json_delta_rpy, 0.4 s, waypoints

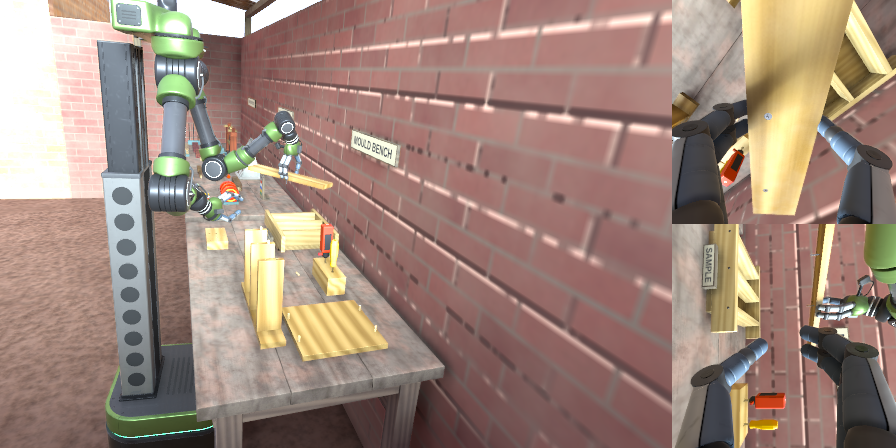R 263 26 252, 79 61 -5, 2 5 100, 36, tips 0 -27 146, 12 25 146, -12 26 147. L 490 180 349, -3 2 -100, 70 72 -1, 68, tips 0 43 145, 12 -43 146, -12 -43 146. Base. Camera 215 -1632 745, 25 92 -31, 97 -24 8

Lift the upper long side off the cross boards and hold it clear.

{"right": {"grip": 0.29, "thumb": {"thumb_x": 0.0, "thumb_y": -0.2, "thumb_z": 0.3}, "index": {"index_x": 0.0, "index_y": 0.1, "index_z": -0.1}, "middle": {"middle_x": 0.0, "middle_y": 0.0, "middle_z": 0.3}}, "left": {"position": {"x": 0.0, "y": 0.2, "z": 1.1}, "grip": 0.42, "thumb": {"thumb_x": 0.0, "thumb_y": -35.8, "thumb_z": -8.3}, "index": {"index_x": 0.0, "index_y": 31.2, "index_z": -7.7}, "middle": {"middle_x": 0.0, "middle_y": 31.3, "middle_z": -6.8}}, "base": {"forward": 1.8, "left": 9.5, "turn_left": 0.5}}
